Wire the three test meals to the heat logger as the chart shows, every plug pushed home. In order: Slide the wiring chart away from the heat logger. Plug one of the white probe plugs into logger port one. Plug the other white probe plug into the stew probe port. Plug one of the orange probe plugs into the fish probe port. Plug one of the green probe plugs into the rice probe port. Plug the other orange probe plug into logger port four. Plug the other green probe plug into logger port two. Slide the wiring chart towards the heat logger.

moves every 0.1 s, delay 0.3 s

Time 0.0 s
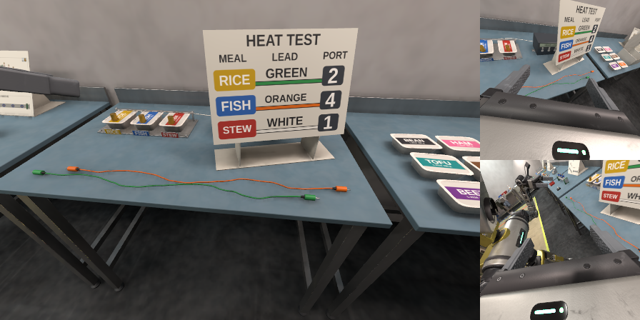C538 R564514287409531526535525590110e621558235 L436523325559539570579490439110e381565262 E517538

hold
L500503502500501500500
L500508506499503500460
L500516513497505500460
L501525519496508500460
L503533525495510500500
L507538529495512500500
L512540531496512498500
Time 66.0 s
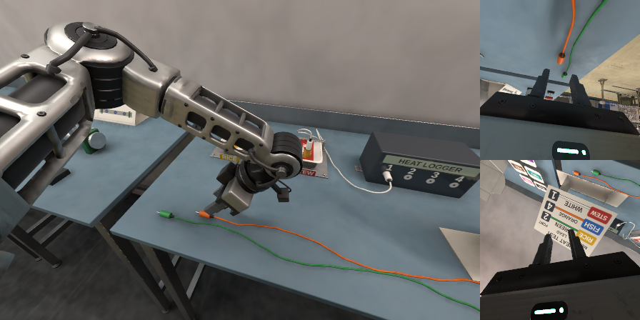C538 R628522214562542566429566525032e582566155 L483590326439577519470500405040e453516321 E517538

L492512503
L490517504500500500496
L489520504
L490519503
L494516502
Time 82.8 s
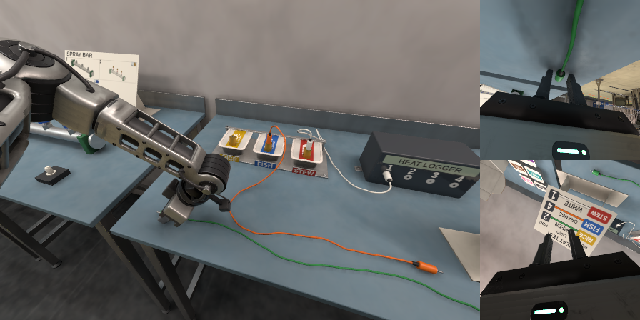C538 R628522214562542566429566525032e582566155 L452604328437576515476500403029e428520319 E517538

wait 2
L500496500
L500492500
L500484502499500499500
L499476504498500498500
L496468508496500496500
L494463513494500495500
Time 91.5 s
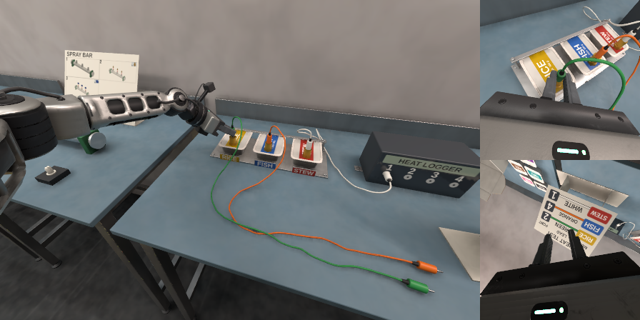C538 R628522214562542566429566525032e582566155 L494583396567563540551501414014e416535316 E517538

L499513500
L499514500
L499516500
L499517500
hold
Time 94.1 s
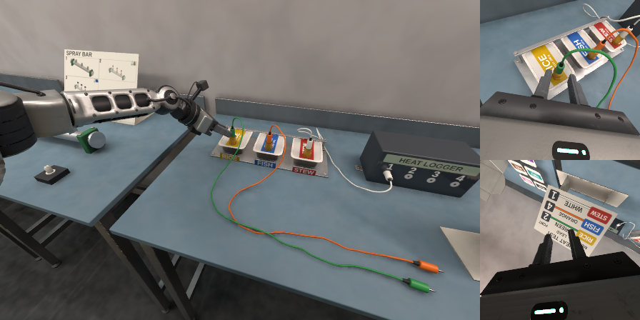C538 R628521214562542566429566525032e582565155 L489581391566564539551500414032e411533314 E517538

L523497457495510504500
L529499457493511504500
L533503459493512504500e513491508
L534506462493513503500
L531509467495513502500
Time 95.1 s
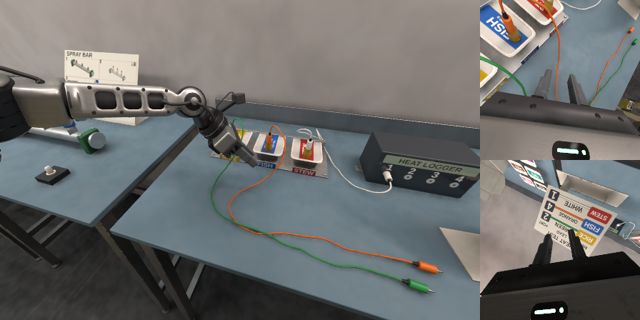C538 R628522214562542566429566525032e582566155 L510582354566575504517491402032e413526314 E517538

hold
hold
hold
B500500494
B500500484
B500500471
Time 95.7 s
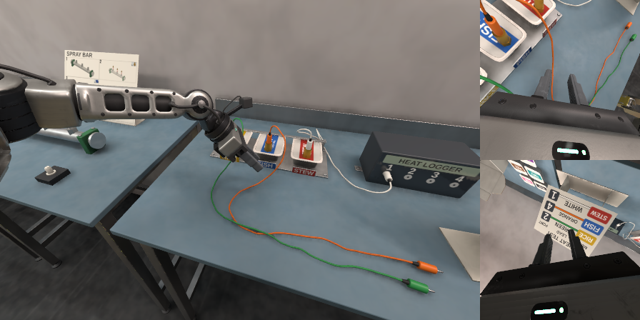C538 R628522214562542566429566525032e582566155 L512583352565576502513491401032e415527316 E517538

R500500499 L501500500 B500500460
B500500450
R500500499 L501500500 B500500442
L501500500 B500500434
B500500428
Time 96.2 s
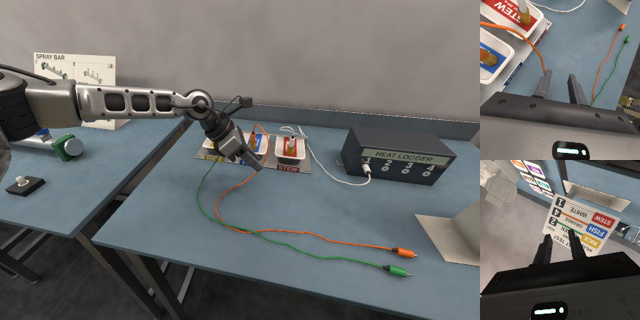C538 R628522214562542566429566525032e583566156 L512583352565576502513491401032e413527314 E517538

B500500424
R500500499 B500500423
B500500423
B500500424
B500500428
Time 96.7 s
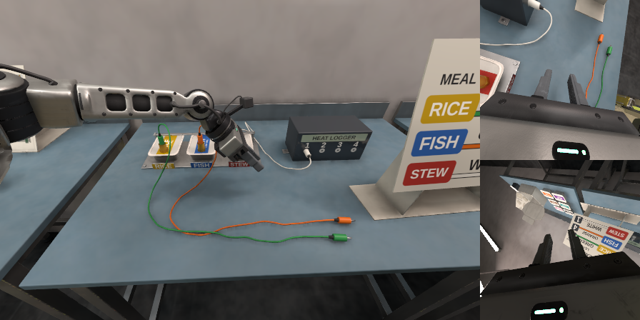C538 R628522214562542566429566525032e584566157 L513583352565576502513491401032e413527313 E517538

B500500434
B500500441
R500500501 B500500449
B500500459
B500500470
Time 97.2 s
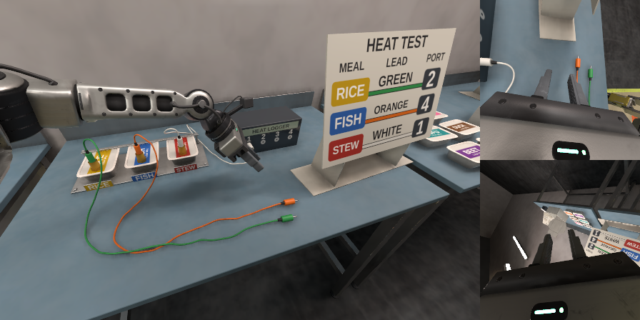C538 R628522214562542566429566525032e583566157 L513583352565576502513491401032e413527314 E517538

R500500501 B500500482
L499500500
R500500501
R500500501
hold
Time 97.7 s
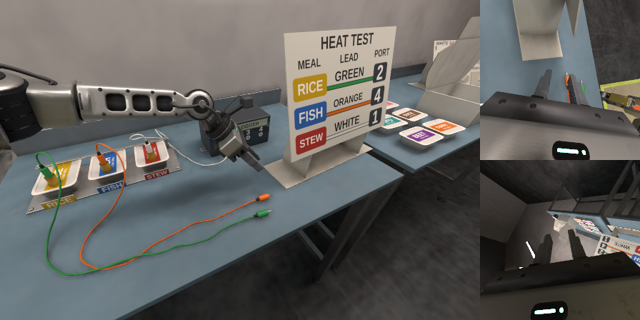C538 R628522214562542566429566525032e582566155 L513583352565576502513491401032e415527316 E517538

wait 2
L499502497501501500500
L499504494502503500517
L498507489503505501500
L497510485503507501500
L496512483504508501500
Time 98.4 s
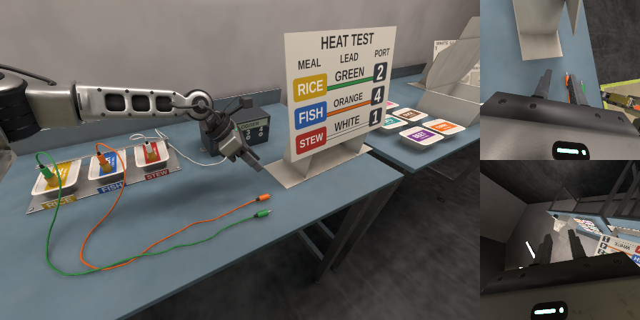C538 R628522214562542566429566525032e582566155 L512583352565576502513492401032e415527315 E517538

L496512484504508500500
L497508488503506500500
L498505492502504500500
L499503496
hold
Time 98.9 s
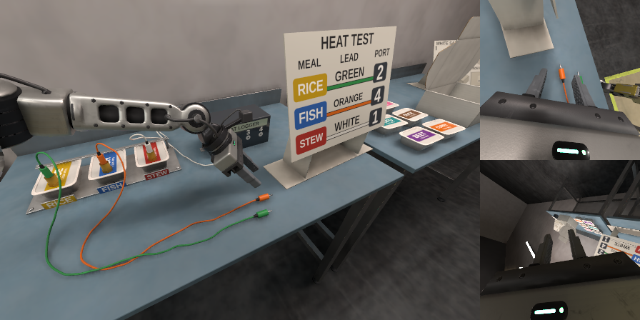C538 R628522214562542566429566525032e582566155 L511588345565576500502498400049e412529314 E517538

L500500500
hold
L501501500
L502503500
L504507500500500501491
L508513500
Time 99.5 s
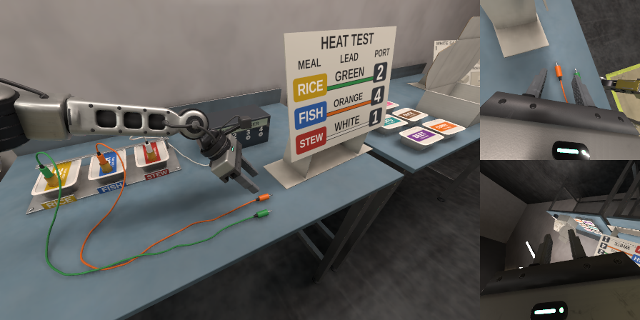C538 R628522214562542566429566525032e582566155 L510590342565576498497500400049e411530314 E517538

L511517499500500500493
L511519499
L509519500
L506517500
L503514500
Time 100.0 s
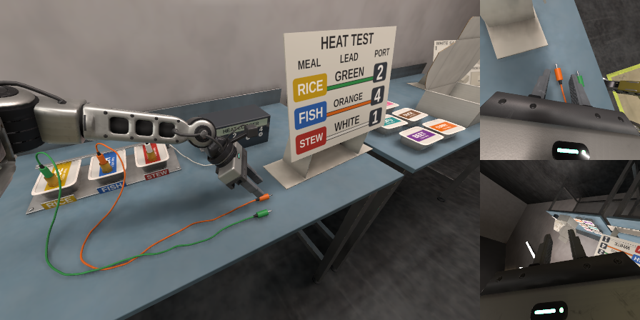C538 R628522214562542566429566525032e582566155 L514596342564577498497500400038e415532316 E517538

L501509500
L501505500
L501502500
L500501500
L500500500500500500462
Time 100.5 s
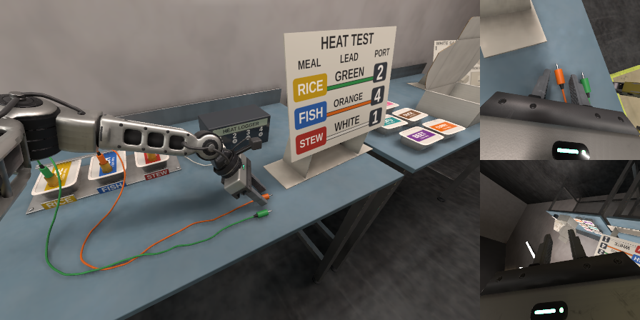C538 R628522214562542566429566525032e582566155 L516604342564577498497500400038e419536317 E517538

hold
hold
hold
hold
hold
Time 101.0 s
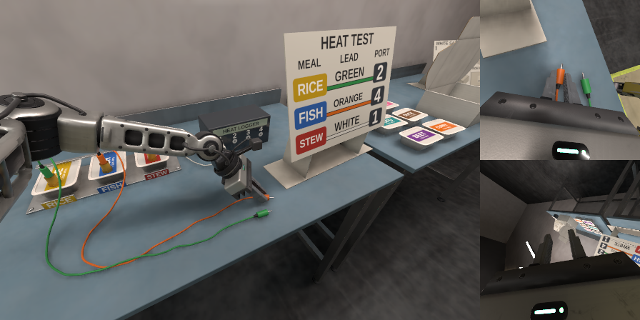C538 R628522214562542566429566525032e582566155 L517604342564577498497500400014e419536317 E517538

L500496500
L500492500
L499484501500499499500
L498476504499498497500e494490498
L497468508497496495500
L496463513496494492500
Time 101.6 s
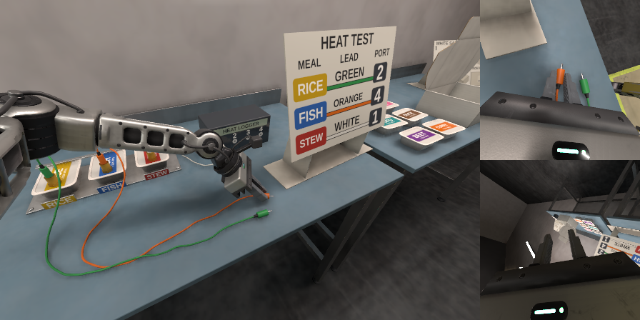C538 R628522214562542566429566525032e582566155 L517602342564577498497500400014e418536317 E517538

L495463517495491490500
L494462520494489488500
L494464522494488487500
L494468523493488487500
L496474522492487488500
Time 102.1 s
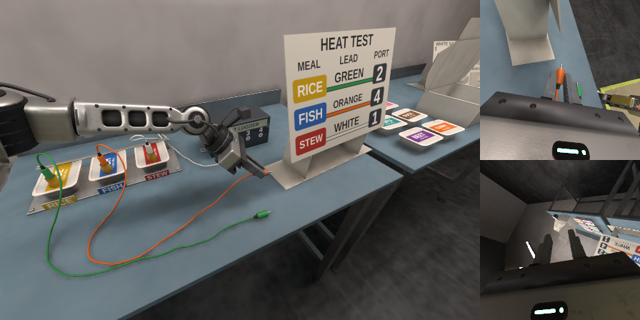C538 R628523214562542566429566525032e581566155 L514584348574567502508493401014e412533314 E517538

L497478523492487489500
L499484523493486490500
L500489523492486491500
L503495522492485491500
L505498522492485491500
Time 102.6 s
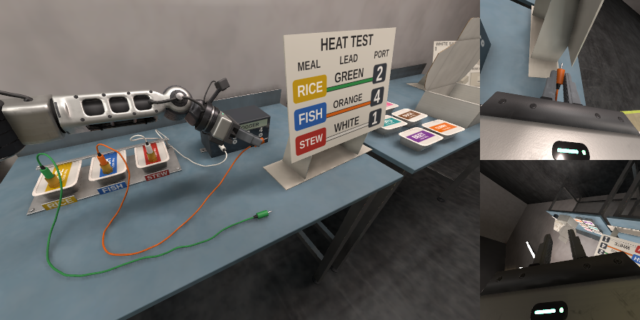C538 R628522214562542566429566525032e581566155 L512569361586550513528476407014e407534311 E517538

L507501521492485492500
L508501520492485492500
L509500519493485491500
L510500518493485491500
L510500517493485491500
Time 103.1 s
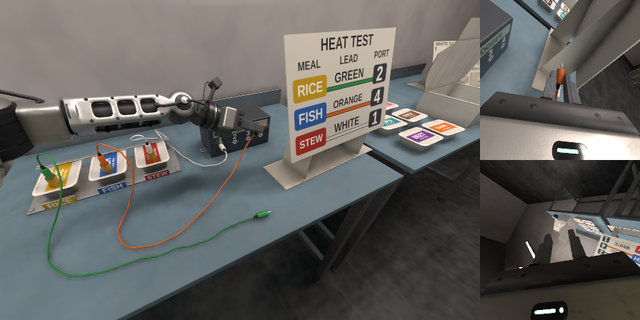C538 R628522214562542566429566525032e581566155 L515567372587540530547456423014e409535313 E517538

L510500516493486490500
L508501515493486490500
L507503515493485491500e521485507
L506505514492485492500e522485506
L506509513492485492500e523489506
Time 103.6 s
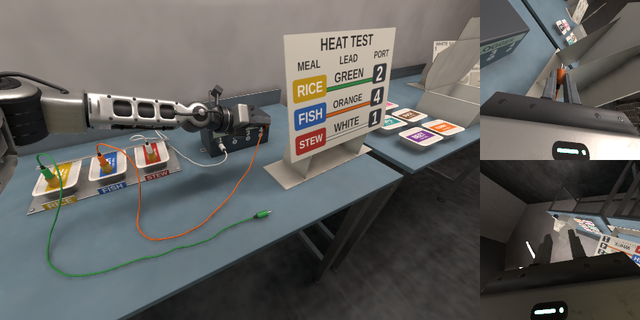C538 R628523214562542566429566525032e581566155 L520567382582530549555438445014e417529317 E517538

L505511513493484492500e524493506
L505514512492484493500e524498506
L504517511492484494500e522506506
L503521510492484494500e520510505
L503523510492484495500e522513505
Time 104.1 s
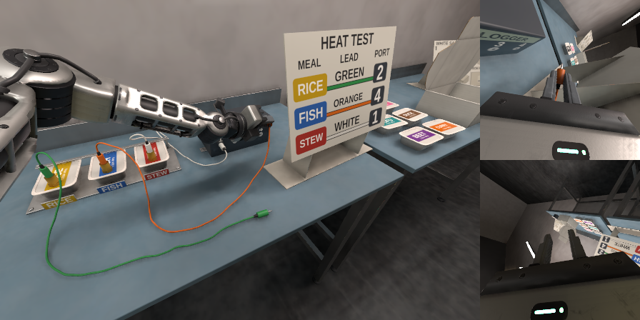C538 R628522214562542566429566525032e582566155 L523571389570526567556423471014e429523320 E517538

L503524510492484495500e521516504
L502527510492483496500e522518503
L501528509492483496500
L501526507493485497500
L501523506494488497500
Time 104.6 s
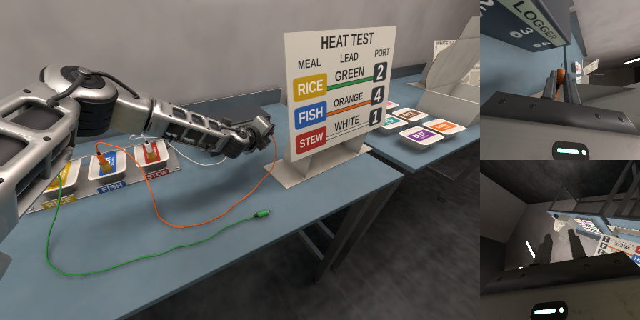C538 R628522214562542566429566525032e582566155 L525582395550531581552415500014e440528323 E517538

L501516504496491498500
L500510503497494499500
L500504501
hold
hold
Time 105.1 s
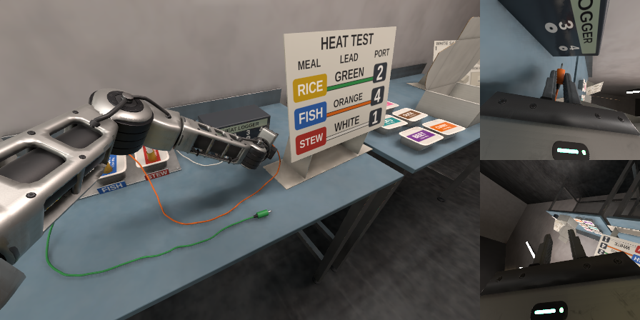C538 R628522214562542566429566525032e582566155 L525595398532538587545413521014e452537323 E517538

hold
L499500504
L497500509
L495500512
L494500513
L494500512
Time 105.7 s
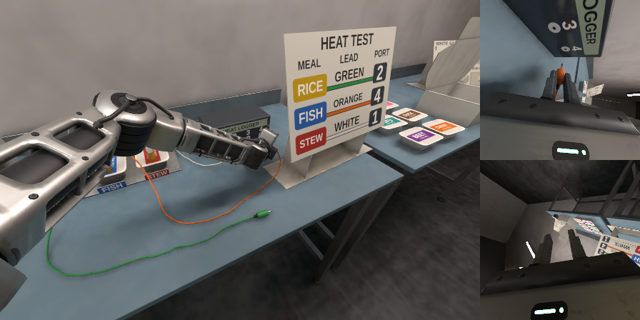C538 R628522214562542566429566525032e582566155 L525595399531539587545414522014e453538323 E517538

L496500509
L496500508
L496500507
L496499506500499500500
L497500507
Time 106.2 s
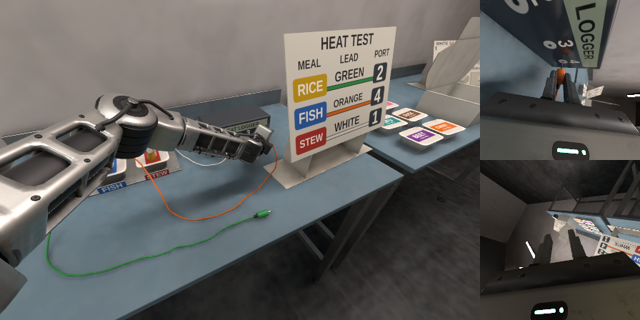C538 R628522214562542566429566525032e582566155 L523595405531539587545414522014e453539323 E517538

hold
hold
hold
L498500504
L497500506
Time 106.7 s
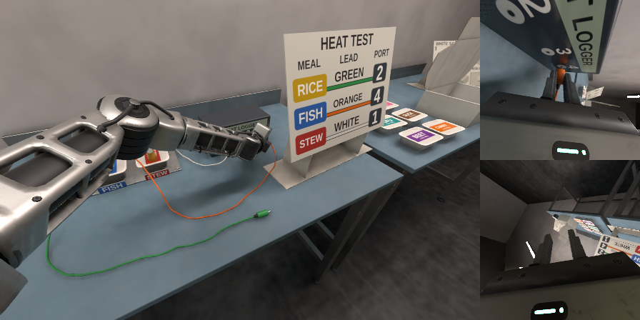C538 R628522214562542566429566525032e582566155 L522595408531539587545414523014e453539323 E517538

L496500508
L495500509
L495500511
L494500512
L493500513
L492500515
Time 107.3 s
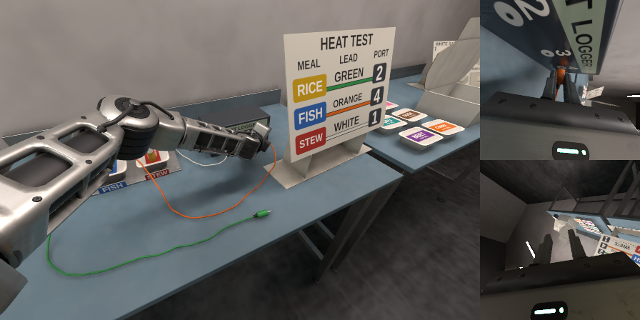C538 R628522214562542566429565525032e582566155 L521595408531539586545414523014e453539323 E517538

L491500515
L492500514
L494500509502497500500
L497500503e503497500
L498500501e504496500
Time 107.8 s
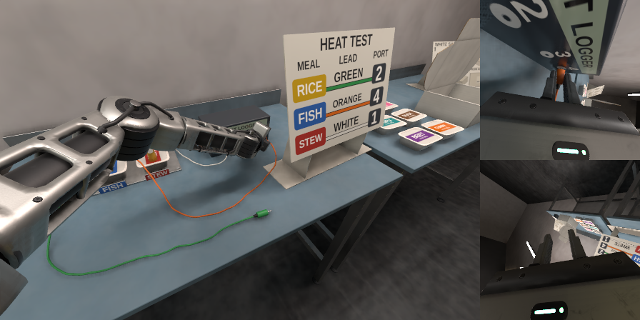C538 R628522214562542566429565525032e582566156 L521595409533540585545414523014e453540323 E517538

L498500501e502500500
L498500501
hold
hold
L499500500
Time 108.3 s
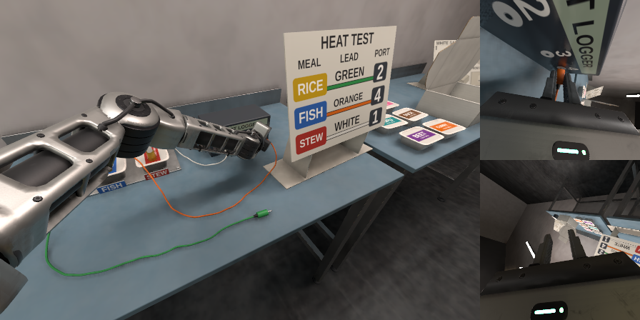C538 R628522214562542566429565525032e582566155 L521595408532539587545413522014e454539323 E517538

L499500499
L500500498
hold
L500500499499500500500
L499500500
L498500502
L498500503
L497500505
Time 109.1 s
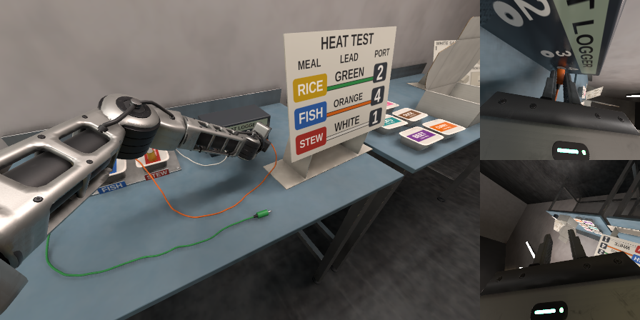C538 R628522214562542566429566525032e582566155 L521595408531539587545413522014e454539323 E517538

L496501506
L496501507
L495500509
L495500510
L494500511
